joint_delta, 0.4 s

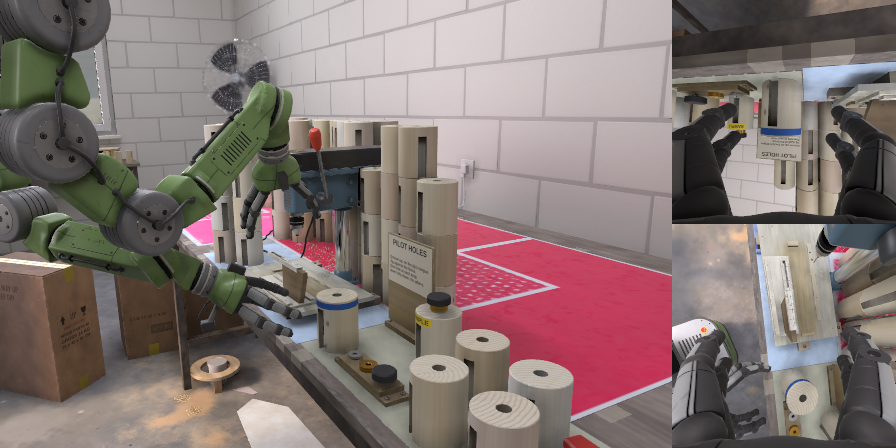R joints -4 -9 41 97 70 -138 84, 509 -94 241, 30 32 -90, 91 -36 18, 126, tips 18 -74 147, 18 74 147, -18 74 147, -18 -74 147. L joints -61 -17 31 69 -40 -44 -16, 433 -191 84, 77 -41 -48, 47 88 0, 106, tips 18 61 146, 18 -61 146, -18 -61 146, -18 61 146. Torso joints 736. Base. Camera -152 -965 466, 67 71 -22, 72 -69 -2

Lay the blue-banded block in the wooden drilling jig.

R500499501501501500500500i500500500m500500500r500500500 L530633437379462547521501t500500500i500500500m500500500r500500500 B500500500
